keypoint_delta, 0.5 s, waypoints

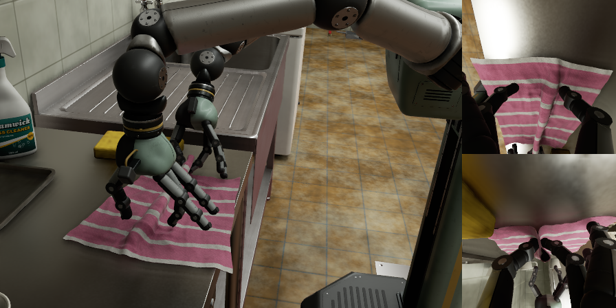R -74 490 919, -14 75 -64, 98 0 -22, 0, tips 0 -7 146, 23 78 145, 0 9 148, -23 78 145. L -117 453 674, 2 100 -2, -97 3 23, 62, tips 0 40 145, 23 -103 129, 0 -39 147, -23 -103 129. Camera 529, 2 45 89, 100 -4 0

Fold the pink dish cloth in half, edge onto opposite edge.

R500500500t500515493i500500500m500479490r500500500 L498500489496501500505501498t500500500i500500500m500500500r500500500
